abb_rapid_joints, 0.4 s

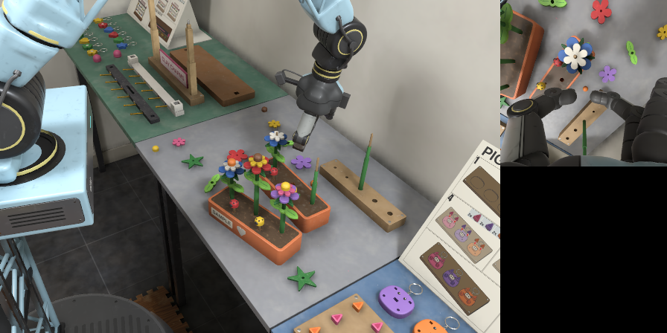R joints 0 37 11 109 1 42 -45, 641 120 138, -14 10 -98, 59 81 -1, 21, tips 0 -24 158, 30 123 158, 0 21 160, -30 122 159. Torso joints 498. Camera 276 -736 794, 21 75 -63, 97 -25 2
MoveAbsJ [-0.2,36.6,10.6,109.0,0.7,42.3,-45.1], vmax, fine, tool0;
g_MoveTo 21.2;
Set_thumb [0.0,-23.7,158.0];
Set_index [30.3,123.2,158.4];
Set_middle [0.0,20.8,160.0];
Set_ring [-30.3,122.2,159.3];
Set_torso [497.8];

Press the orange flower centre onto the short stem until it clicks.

MoveAbsJ [1.9,40.6,13.5,105.0,-4.8,44.8,-57.7], vmax, fine, tool0;
g_MoveTo 21.1;
Set_thumb [0.0,-23.6,158.1];
Set_index [30.3,124.5,156.7];
Set_middle [0.0,21.1,160.5];
Set_ring [-30.3,125.4,156.1];
